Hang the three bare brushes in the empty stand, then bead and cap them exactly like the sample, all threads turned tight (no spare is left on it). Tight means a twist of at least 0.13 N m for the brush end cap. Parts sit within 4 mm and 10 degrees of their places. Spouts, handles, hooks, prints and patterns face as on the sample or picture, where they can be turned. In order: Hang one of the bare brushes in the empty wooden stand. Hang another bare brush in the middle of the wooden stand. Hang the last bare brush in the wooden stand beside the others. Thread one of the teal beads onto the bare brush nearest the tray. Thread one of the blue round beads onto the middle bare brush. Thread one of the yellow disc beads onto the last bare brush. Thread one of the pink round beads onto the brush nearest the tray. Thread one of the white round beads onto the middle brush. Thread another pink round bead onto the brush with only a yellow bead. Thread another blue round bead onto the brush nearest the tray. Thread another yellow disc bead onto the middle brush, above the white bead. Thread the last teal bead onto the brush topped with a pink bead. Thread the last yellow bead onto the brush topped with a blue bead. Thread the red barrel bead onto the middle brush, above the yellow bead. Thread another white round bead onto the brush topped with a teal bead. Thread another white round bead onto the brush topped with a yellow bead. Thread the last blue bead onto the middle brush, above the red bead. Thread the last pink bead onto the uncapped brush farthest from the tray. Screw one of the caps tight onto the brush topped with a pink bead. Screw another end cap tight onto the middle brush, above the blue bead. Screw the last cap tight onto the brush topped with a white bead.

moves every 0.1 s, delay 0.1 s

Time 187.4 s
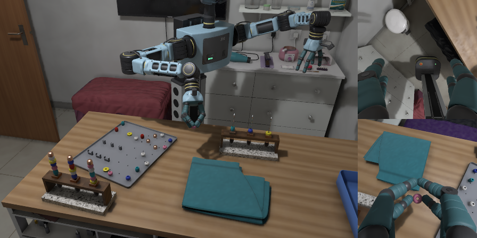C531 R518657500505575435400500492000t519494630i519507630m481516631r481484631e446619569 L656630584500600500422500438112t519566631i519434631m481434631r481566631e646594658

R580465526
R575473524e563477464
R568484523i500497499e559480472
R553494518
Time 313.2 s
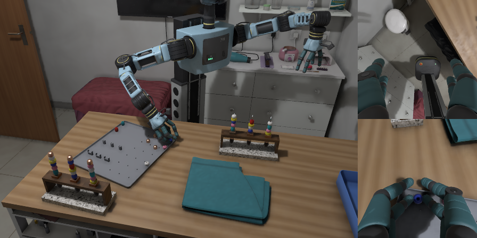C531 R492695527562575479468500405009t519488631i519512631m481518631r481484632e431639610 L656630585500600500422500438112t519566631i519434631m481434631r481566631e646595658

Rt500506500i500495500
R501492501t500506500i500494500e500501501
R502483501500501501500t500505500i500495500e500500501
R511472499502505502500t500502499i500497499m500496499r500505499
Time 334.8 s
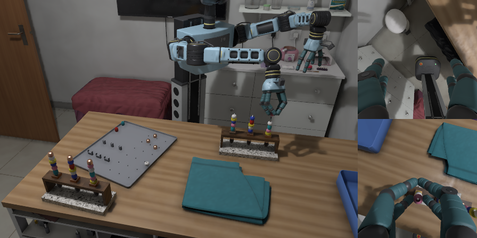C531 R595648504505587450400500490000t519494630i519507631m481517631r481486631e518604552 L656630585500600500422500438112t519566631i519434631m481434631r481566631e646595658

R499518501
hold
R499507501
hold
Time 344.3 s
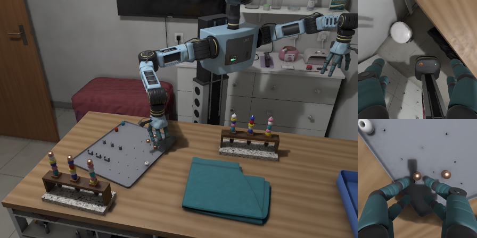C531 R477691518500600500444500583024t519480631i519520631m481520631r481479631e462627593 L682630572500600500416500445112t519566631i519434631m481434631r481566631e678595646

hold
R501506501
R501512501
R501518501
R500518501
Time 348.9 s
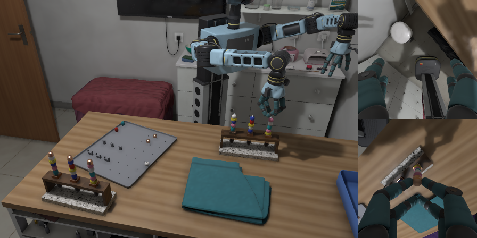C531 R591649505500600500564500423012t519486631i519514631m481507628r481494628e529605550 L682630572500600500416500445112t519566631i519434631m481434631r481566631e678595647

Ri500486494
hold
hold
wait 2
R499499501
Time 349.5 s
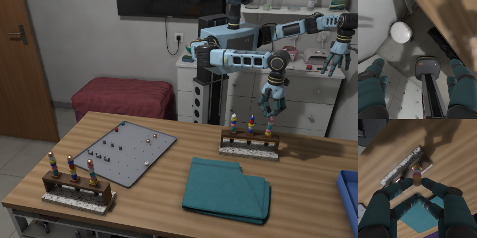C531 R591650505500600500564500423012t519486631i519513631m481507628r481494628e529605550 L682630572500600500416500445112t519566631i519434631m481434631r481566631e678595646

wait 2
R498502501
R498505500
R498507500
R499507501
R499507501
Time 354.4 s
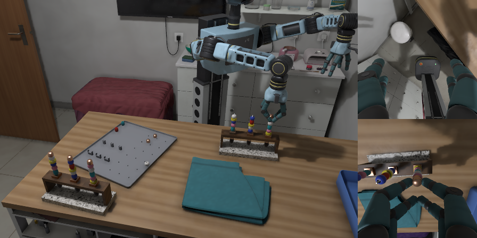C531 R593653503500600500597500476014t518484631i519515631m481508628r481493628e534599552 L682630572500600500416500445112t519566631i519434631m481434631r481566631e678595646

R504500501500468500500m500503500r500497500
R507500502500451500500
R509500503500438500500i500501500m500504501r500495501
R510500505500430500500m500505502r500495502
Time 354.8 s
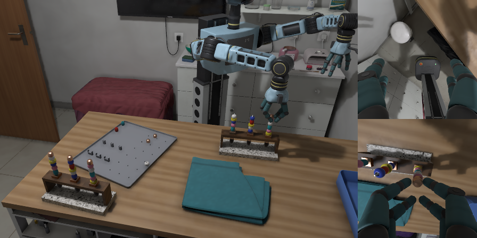C531 R595653503500600500599500511019t518482631i519517631m481511628r481490628e536600552 L682630572500600500416500445112t519566631i519434631m481434631r481566631e678595646

R510500507500427500500i500501500m500506502r500494502
R508500509500425500500t500499500m500505502r500495502
R507500511500425500500
R504500512500424500500m500503501
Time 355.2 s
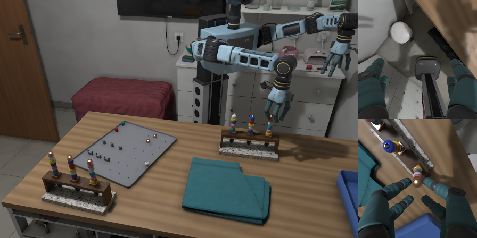C531 R598654505500600500563500578021t518482631i519518631m481516630r481483631e537601552 L682630572500600500416500445112t519566631i519434631m481434631r481566631e678595646

R503500513500424499500r500498500e497500499
R500500513500424499500
R498499513500425499500
R495499512500425500500
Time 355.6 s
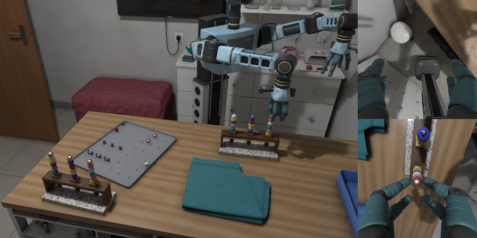C531 R599654508500600500486500599021t518481631i519518631m481518631r481481631e534601551 L682630572500600500416500445112t519566631i519434631m481434631r481566631e678595646

R493499512500425500500
R491500510500424500500
R490500508500424500500
R488500506500424500500
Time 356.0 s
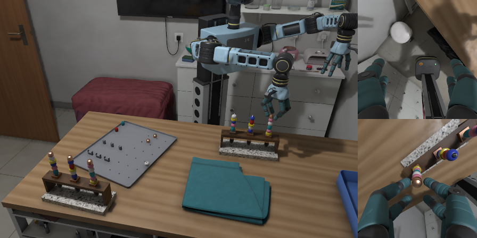C531 R597654511500600500425500566021t518481631i519518631m481519631r481481631e531602551 L682630572500600500416500445112t519566631i519434631m481434631r481566631e678595646

R487499504500424500500
R487499501500425500500e491503499
R488499499501425500500e493502500
R489499496500425500500
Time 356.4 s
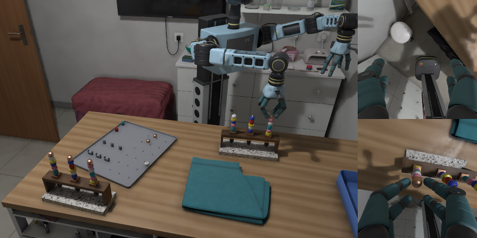C531 R594654512500600500400500490021t518481631i519518631m481519631r481481631e527604550 L682630572500600500416500445112t519566631i519434631m481434631r481566631e678595646

R490500495500424500500
R491500493500424500500
R493500491500424500500
R495499490500424500500
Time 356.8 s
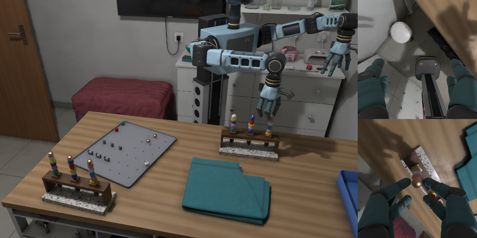C531 R590654510500600500447500415021t518481631i519518631m481519631r481481631e525605550 L682630572500600500416500445112t519566631i519434631m481434631r481566631e678595646

R497499490500426500500
R500499491500434500500
R501499493500446500500
R501500496500465500500
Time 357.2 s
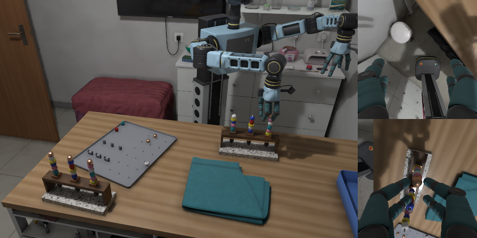C531 R589654506500600500520500402021t518481631i519518631m481519631r481481631e526607550 L682630572500600500416500445112t519566631i519434631m481434631r481566631e678595646

R500500499500481500500
hold
hold
R500499501
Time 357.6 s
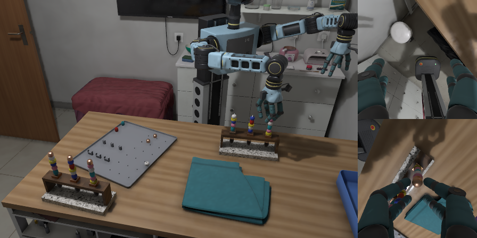C531 R590654505500600500542500409021t518481631i519518631m481519631r481481631e527607550 L682630572500600500416500445112t519566631i519434631m481434631r481566631e678595646

hold
hold
Rt500505500i500495500m500495500r500504500
hold
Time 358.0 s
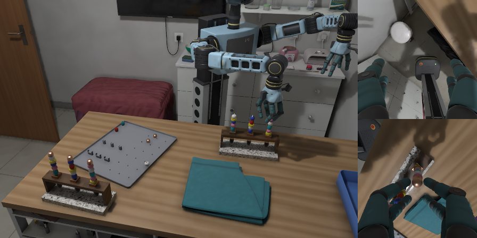C531 R590654505500600500543500410021t518481631i519518631m481519631r481481631e527607550 L682630572500600500416500445112t519566631i519434631m481434631r481566631e678595646

R499499502500502500500t500505500m500495500r500504500
R499499502500505500500t500501499i500498499m500498499
R498499504500518500500t500505498i500492497m500493497r500507497
R498499507499534500500t500509496i500486494m500488495r500512495e496496501
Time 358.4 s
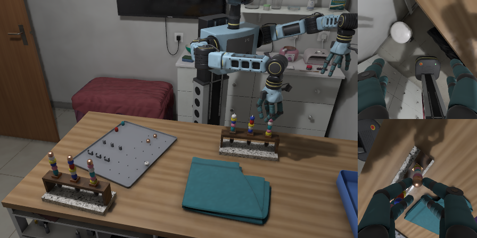C531 R590654505500600500541500409014t518485631i519515631m481514631r481485631e527607550 L682630572500600500416500445112t519566631i519434631m481434631r481566631e678595646

R498499510499553500500t500510496i500484493m500487494r500513494e495494501
R499499512500567500500t500511496i500484493m500490496r500510496
R501499513500575500500
R504499513500579500500
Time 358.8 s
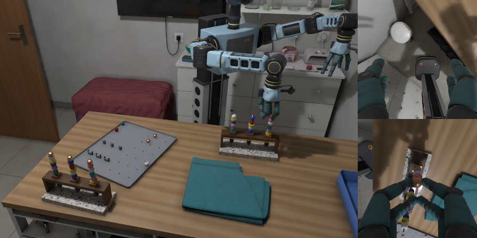C531 R589654508500600500486500401011t518486630i519514630m481506627r481493627e525605550 L682630572500600500416500445112t519566631i519434631m481434631r481566631e678595646

R507499512500581500500
R509499511500582500500
R511499508500582500500e511495501
R512499506500582500500e513493502
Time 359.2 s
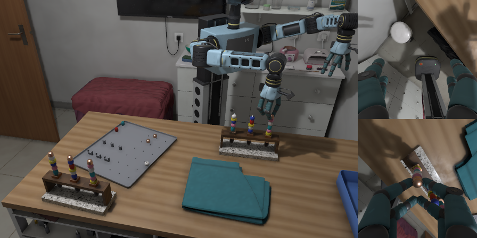C531 R591654511500600500422500438011t518487630i519514630m481505628r481493628e525605550 L682630572500600500416500445112t519566631i519434631m481434631r481566631e678595646

R512499503500582500500
R512499500499582500500
R511499497499582500500
R510499495499582500500
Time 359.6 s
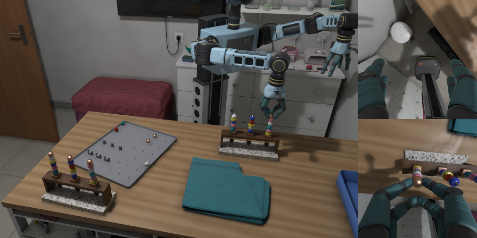C531 R595654512500600500402500521011t518487630i519514630m481505628r481493628e529603551 L682630572500600500416500445112t519566631i519434631m481434631r481566631e678595646

R508499493500582500500
R507499491500582500500
R504499489500582500500
R501499489500582500500e516497502
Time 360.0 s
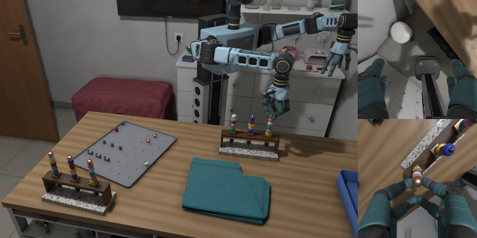C531 R598654509500600500464500593011t518487630i519514630m481505628r481493628e534602551 L682630572500600500416500445112t519566631i519434631m481434631r481566631e678595646

R498499489499582500500
R495499489499581501500
R493499490499581500500
R491499492500581500500
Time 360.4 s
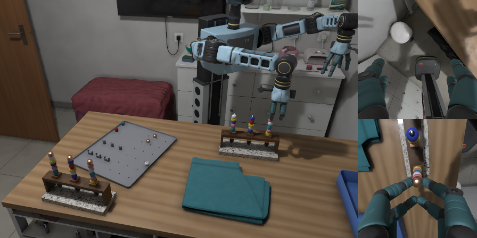C531 R598654505500600500549500587011t518487630i519514630m481505628r481493628e537601552 L682630572500600500416500445112t519566631i519434631m481434631r481566631e678595647

R489499494500582500500
R487499497500580500500
R488499499500571500500
R490499501500558500500
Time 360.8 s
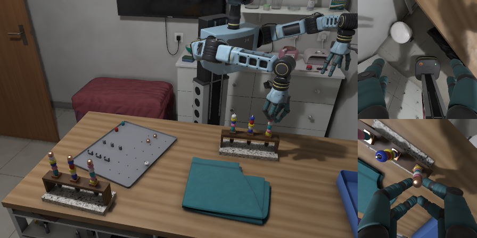C531 R595654503500600500598500519011t518487630i519514630m481505628r481493628e535600552 L682630572500600500416500445112t519566631i519434631m481434631r481566631e678595647

R493499501500538500500
R496499502500521500500
hold
hold
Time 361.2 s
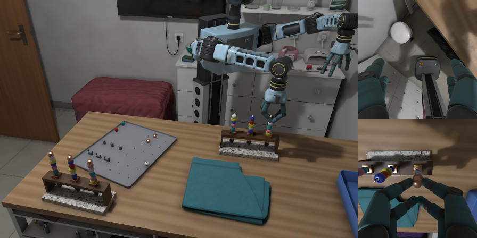C531 R593654503500600500598500479011t518487630i519514630m481505628r481493628e533600552 L682630572500600500416500445112t519566631i519434631m481434631r481566631e678595646

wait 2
Rt500507498i500488496m500495498r500505498
R500499501500499500500t500502499i500496498m500498499r500502499
R500499501500498500500t500499500i500501500m500501500r500499500
R500500501500495500500t500497500i500503500m500503500r500497500
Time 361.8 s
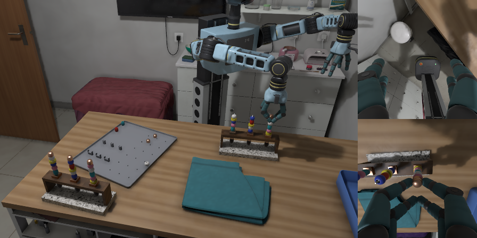C531 R593654503500600500597500477013t518486631i519515631m481506628r481493628e533600552 L682630572500600500416500445112t519566631i519434631m481434631r481566631e678595646

R502500501500483500500t500497500i500503500m500503500r500497500
R505499501500468500500
R508499502500450500500i500501500m500504501r500497501e512502502
R510499504500436500500m500507502r500495502
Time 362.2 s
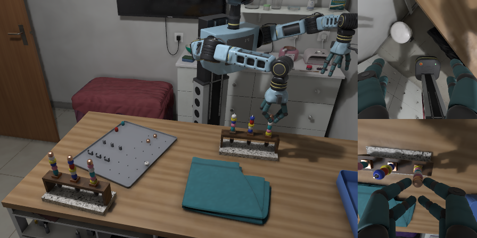C531 R594654503500600500600500505019t518482631i519518631m481509628r481490628e535600552 L682630572500600500416500445112t519566631i519434631m481434631r481566631e678595646

R510499506500428500500t500499500m500507502r500493502
R510499508500424500500i500501500m500506502r500494502
R508499510500422500500m500504501
R506500511500422500500m500503501r500497501
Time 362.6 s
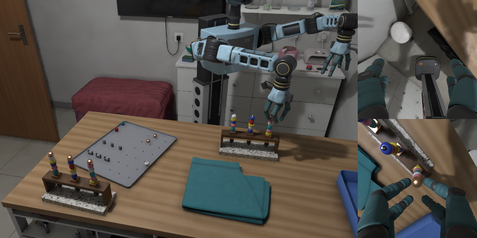C531 R598654504500600500567500574021t518482631i519518631m481516630r481483630e537601552 L682630572500600500416500445112t519566631i519434631m481434631r481566631e678595646

R504500513500422499500
R502500513500422499500
R499499514500422499500
R496499513500422500500
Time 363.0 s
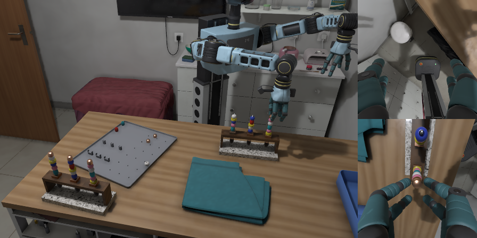C531 R599654507500600500500500600021t518482631i519519631m481518631r481482631e536602552 L682630572500600500416500445112t519566631i519434631m481434631r481566631e678595646

R494499512500422500500m500501500e490501499
R492499511500422500500e489501499
R490499509500422500500e488501499
R488499508500422500500
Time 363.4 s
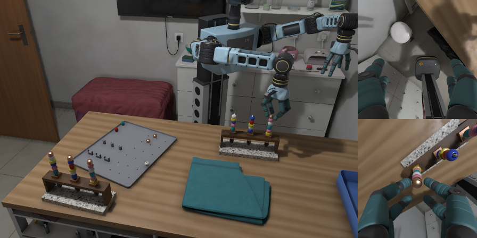C531 R597654511500600500425500566021t518482631i519519631m481519631r481482631e532602551 L682630572500600500416500445112t519566631i519434631m481434631r481566631e678595646

R487499505500422500500
R487500503500422500500
R488500500500422500500
R488500497501422500500
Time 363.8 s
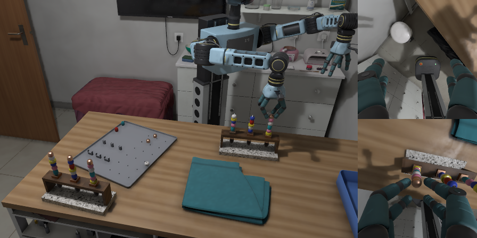C531 R593654512500600500402500478021t518482631i519519631m481519631r481482631e526604550 L682630572500600500416500445112t519566631i519434631m481434631r481566631e678595646

R489499495501422500500
R490499493500422500500e499502499
R492499491500422500500
R495500490500422500500
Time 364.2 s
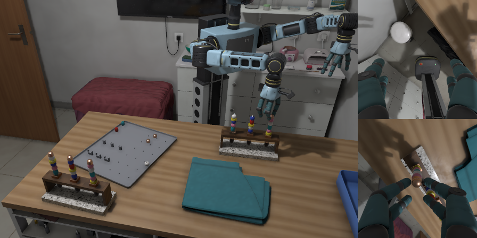C531 R590654510500600500451500413021t518482631i519519631m481519631r481482631e525605550 L682630572500600500416500445112t519566631i519434631m481434631r481566631e678595646

R497499489500422500500
R500500489500423500500
R502499491500432500500
R502499493500445500500
